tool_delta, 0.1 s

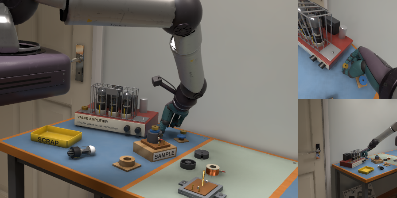R 68 458 1313, -34 94 2, 5 0 100, 9, tips 16 28 125, 16 60 126, 6 44 73, -10 40 65, -21 39 59. Camera 473, 2 26 97, 100 -7 0

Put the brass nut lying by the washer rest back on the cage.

R500500500500500500491t501516496i503486495m500500497r500500497l500500497
